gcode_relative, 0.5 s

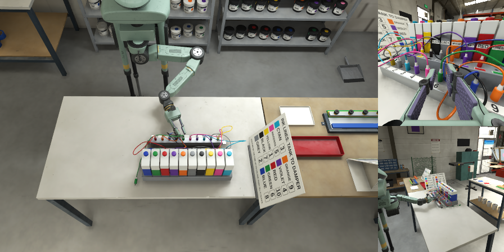R 758 248 73, 91 39 -12, 40 -92 4, 24. Base. Camera 1517 228 1434, -51 4 -86, 4 100 3

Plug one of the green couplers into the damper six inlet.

G91 G1 X-38.4 Y-90.6 Z36.3 A-41.0 B8.0 C12.2 S24.2
